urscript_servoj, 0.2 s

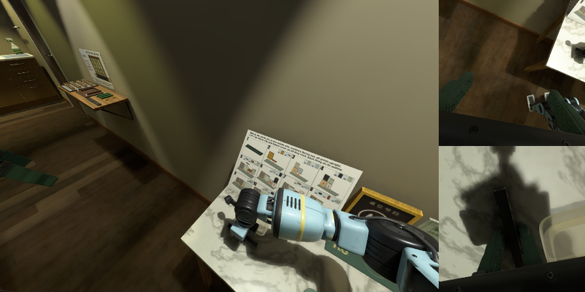R joints 79 18 -90 90 60 -81 15, 430 -46 4, 0 0 -100, 86 -51 0, 24. L joints 145 99 -92 130 -78 94 -166, 343 421 393, 39 -15 -91, -35 -94 0, 110. Torso joints 461. Base. Camera 164 10 633, 78 9 -62, 12 -99 0
servoj([1.3778, 0.3212, -1.5725, 1.5767, 1.0549, -1.4115, 0.2643]) # right
rq_move(200) # right
servoj([2.5245, 1.7196, -1.6052, 2.2641, -1.3592, 1.6387, -2.8968]) # left
rq_move(0) # left
set_torso([0.461])
set_base([0.000, 0.000, 0.0000])

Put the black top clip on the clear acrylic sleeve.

servoj([1.3768, 0.3209, -1.5733, 1.5750, 1.0535, -1.4098, 0.2640]) # right
rq_move(255) # right
servoj([2.5243, 1.7188, -1.6053, 2.2634, -1.3592, 1.6386, -2.8968]) # left
set_base([0.000, 0.000, -0.0001])
